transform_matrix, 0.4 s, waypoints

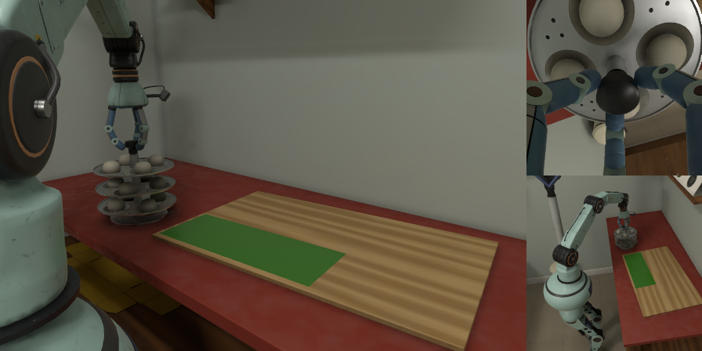R 416 493 193, 0 0 -100, -82 -58 0, 34, tips 0 -21 148, 24 14 147, -21 13 147. Base. Camera -78 -383 362, 72 64 -26, 66 -75 -1
matrix: 0.577 -0.817 0.000 0.416 -0.817 -0.577 -0.004 0.493 0.003 0.003 -1.000 0.193; gripper: 0.034; thumb: 0.000 -0.021 0.148; index: 0.024 0.014 0.147; middle: -0.021 0.013 0.147
base: 0.000 0.000 0.000

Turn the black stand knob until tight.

matrix: 0.403 -0.915 -0.002 0.416 -0.915 -0.403 -0.005 0.493 0.004 0.004 -1.000 0.192; gripper: 0.017; thumb: 0.000 -0.016 0.144; index: 0.016 0.009 0.143; middle: -0.013 0.007 0.144
